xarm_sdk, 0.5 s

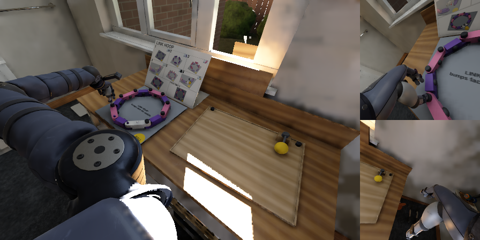R 500 -98 1061, 0 0 -100, 100 0 0, 96, tips 15 -12 123, 21 106 124, 4 106 125, -13 107 122, -28 104 102. L 168 835 803, 0 0 -100, -35 -94 0, 31, tips 15 -23 125, 24 -70 126, 6 -70 126, -10 -41 65, -21 -40 59. Head 56 43. Camera 96 68 1283, 41 60 -68, 83 -56 0
right.set_servo_cartesian([499.5, -97.6, 1061.2, -180.0, 0.0, 90.0])
right.set_gripper_position(850)
right.move_thumb(14.9, -12.0, 123.1)
right.move_index(21.1, 105.6, 124.2)
right.move_middle(3.9, 106.3, 125.3)
right.move_ring(-12.5, 106.7, 121.6)
right.move_little(-28.1, 104.4, 102.2)
left.set_servo_cartesian([167.9, 835.1, 803.3, 180.0, -0.3, -20.5])
left.set_gripper_position(277)
left.move_thumb(15.0, -23.5, 124.9)
left.move_index(23.9, -69.7, 125.5)
left.move_middle(6.0, -69.9, 125.5)
left.move_ring(-9.8, -40.9, 65.3)
left.move_little(-21.3, -39.6, 58.6)
head.move(55.8, 43.2)

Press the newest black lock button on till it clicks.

right.set_servo_cartesian([499.8, -96.9, 1061.0, -179.9, 0.0, 89.9])
left.set_servo_cartesian([168.8, 835.5, 801.3, 179.9, -0.2, -20.5])
left.set_gripper_position(278)
left.move_thumb(15.0, -23.5, 123.9)
left.move_index(23.8, -69.4, 125.6)
left.move_ring(-9.8, -39.9, 65.6)
left.move_little(-20.9, -39.7, 58.6)
head.move(55.6, 43.3)
